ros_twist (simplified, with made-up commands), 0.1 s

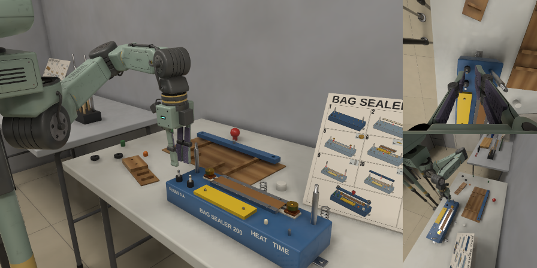R 496 -182 125, 0 0 -100, 100 10 0, 21. Base. Camera 17 -796 462, 64 69 -33, 73 -69 -4

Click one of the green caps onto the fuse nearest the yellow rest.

twist: {linear: {x: 0.105, y: 0.204, z: 0.019}, angular: {x: 0.00, y: 0.00, z: 0.00}}
gripper: {position: 0.039}
cmd_vel: {linear: {x: 0.000, y: 0.000}, angular: {z: 0.00}}
